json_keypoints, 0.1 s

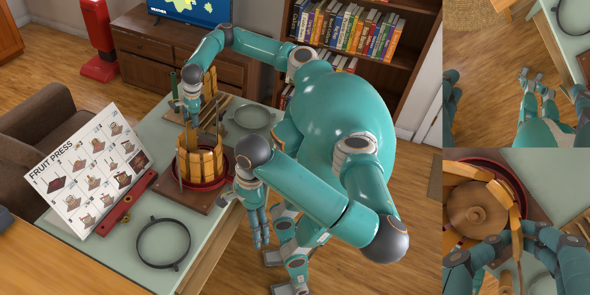R 453 -195 195, 6 -6 -100, 29 -95 7, 5, tips 0 -11 143, 12 11 146, -12 10 146. L 359 358 368, 1 -1 -100, 34 -94 1, 126, tips 0 75 145, 12 -74 147, -12 -74 147. Base. Camera 490 851 1129, -10 -69 -71, -99 14 0
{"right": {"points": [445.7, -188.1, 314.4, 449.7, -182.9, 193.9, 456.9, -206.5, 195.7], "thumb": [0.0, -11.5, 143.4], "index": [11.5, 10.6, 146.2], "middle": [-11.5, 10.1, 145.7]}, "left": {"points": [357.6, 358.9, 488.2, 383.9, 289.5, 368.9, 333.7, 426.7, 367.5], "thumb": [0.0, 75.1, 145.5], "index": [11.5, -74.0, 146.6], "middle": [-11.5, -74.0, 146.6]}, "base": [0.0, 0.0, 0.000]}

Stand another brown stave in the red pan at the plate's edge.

{"right": {"points": [447.9, -187.0, 307.4, 451.2, -185.0, 187.1, 457.1, -204.0, 188.6], "thumb": [0.0, 12.6, 129.4], "index": [11.5, -10.1, 136.1], "middle": [-11.5, -10.6, 135.6]}, "left": {"points": [358.1, 359.1, 487.5, 384.2, 289.7, 368.1, 334.1, 426.9, 366.8]}}
